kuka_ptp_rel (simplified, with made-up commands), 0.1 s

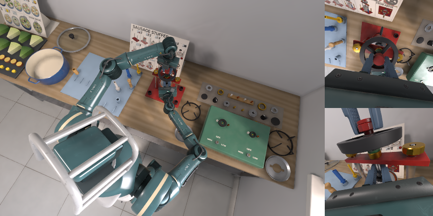R joints 58 15 -81 86 -22 -28 84, 593 116 183, 76 64 -10, 65 -76 0, 15. L joints 98 14 -83 52 -89 102 -125, 594 116 280, 0 1 -100, 28 -96 -1, 31. Torso joints 446. Base. Camera 137 -178 1081, 29 20 -93, 61 -80 2

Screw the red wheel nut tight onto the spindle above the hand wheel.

R: PTP_REL {A1 0.01, A2 -0.01, A3 0.00, A4 -0.06, A5 0.02, A6 0.04, A7 0.01}
R: GRIP(0.3)
L: PTP_REL {A1 -0.20, A2 0.05, A3 -0.06, A4 0.11, A5 -0.10, A6 -0.23, A7 -3.17}
L: GRIP(0.1)
